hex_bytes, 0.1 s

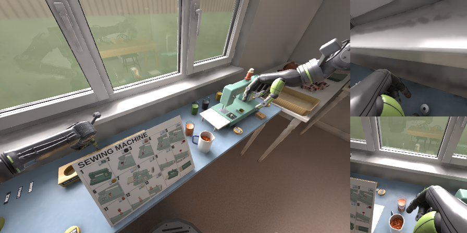R 272 253 351, -45 86 -23, -44 0 90, 23, tips 15 21 124, 15 74 126, 6 43 74, -10 40 66, -21 39 60. L -461 567 387, 3 98 18, 99 -1 -14, 18, tips 15 -24 124, 15 -70 125, 6 -43 74, -10 -40 66, -21 -39 60. Base. Camera 636, 0 68 74, 100 0 0

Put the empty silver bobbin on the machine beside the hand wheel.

800800800800800800C38800800800800800800800800800800800800800800800812806879800800800D02800800800800800800800800800800800800800800800800800800
